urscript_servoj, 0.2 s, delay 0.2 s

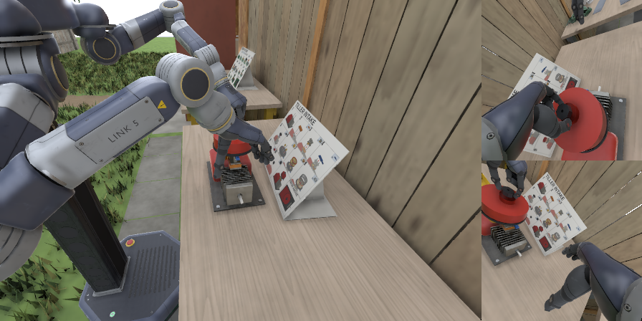R joints 77 71 -72 109 76 -75 1, 464 -289 320, 0 1 -100, 91 42 0, 96, tips 15 -12 123, 21 106 124, 4 107 126, -13 107 122, -28 105 102. L joints 29 106 -109 98 83 -35 32, 501 13 280, 1 0 -100, -70 71 0, 18, tips 16 -25 124, 15 -72 126, 7 -44 68, -9 -40 61, -21 -39 55. Torso joints 632. Base. Camera 380 -688 606, 18 81 -56, 98 -20 1
servoj([1.3456, 1.2404, -1.2520, 1.8961, 1.3338, -1.3155, 0.0145]) # right
rq_move(0) # right
set_thumb([0.015, -0.012, 0.123]) # right
set_index([0.021, 0.106, 0.124]) # right
set_middle([0.004, 0.107, 0.126]) # right
set_ring([-0.013, 0.107, 0.122]) # right
set_little([-0.028, 0.105, 0.102]) # right
servoj([0.4986, 1.8429, -1.9100, 1.7110, 1.4460, -0.6169, 0.5640]) # left
rq_move(207) # left
set_thumb([0.016, -0.025, 0.124]) # left
set_index([0.015, -0.072, 0.126]) # left
set_middle([0.007, -0.044, 0.068]) # left
set_ring([-0.009, -0.040, 0.061]) # left
set_little([-0.021, -0.039, 0.055]) # left
set_torso([0.632])
set_base([0.000, 0.000, 0.0000])

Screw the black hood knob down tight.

servoj([1.3442, 1.2392, -1.2539, 1.8938, 1.3318, -1.3140, 0.0136]) # right
set_thumb([0.016, -0.013, 0.123]) # right
set_index([0.022, 0.106, 0.125]) # right
set_middle([0.004, 0.107, 0.125]) # right
servoj([0.3597, 1.8340, -1.8895, 1.7633, 1.1018, -1.0046, 1.4053]) # left
rq_move(187) # left
set_thumb([0.015, -0.019, 0.125]) # left
set_index([0.015, -0.076, 0.126]) # left
set_middle([0.007, -0.044, 0.073]) # left
set_ring([-0.010, -0.040, 0.064]) # left
set_little([-0.021, -0.039, 0.057]) # left
